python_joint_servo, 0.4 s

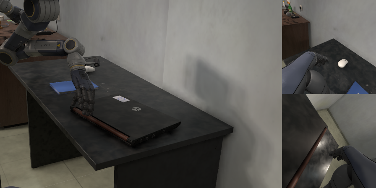R joints -63 44 145 135 -57 -72 31, 46 -376 81, -23 14 -96, -58 -81 2, 96, tips 16 -13 123, 21 104 125, 4 106 125, -13 107 122, -28 105 102. L joints 7 28 -18 123 20 -96 60, 478 52 287, 16 -69 -71, -95 -29 6, 96, tips 15 12 123, 21 -106 124, 4 -106 125, -13 -107 122, -28 -104 102. Torso joints 566. Camera -1059 -835 582, 92 19 -34, 23 -97 5
right.servo_j([-1.102, 0.761, 2.528, 2.355, -0.988, -1.254, 0.549])
right.gripper.move(0.096)
right.move_thumb(0.016, -0.013, 0.123)
right.move_index(0.021, 0.104, 0.125)
right.move_middle(0.004, 0.106, 0.125)
right.move_ring(-0.013, 0.107, 0.122)
right.move_little(-0.028, 0.105, 0.102)
left.servo_j([0.117, 0.497, -0.312, 2.140, 0.350, -1.675, 1.041])
left.gripper.move(0.096)
left.move_thumb(0.015, 0.012, 0.123)
left.move_index(0.021, -0.106, 0.124)
left.move_middle(0.004, -0.106, 0.125)
left.move_ring(-0.013, -0.107, 0.122)
left.move_little(-0.028, -0.104, 0.102)
torso.move(0.566)

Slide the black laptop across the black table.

right.servo_j([-1.053, 0.804, 2.565, 2.270, -0.997, -1.125, 0.587])
right.move_index(0.021, 0.106, 0.124)
right.move_little(-0.028, 0.104, 0.103)
left.servo_j([0.117, 0.496, -0.312, 2.139, 0.350, -1.673, 1.041])
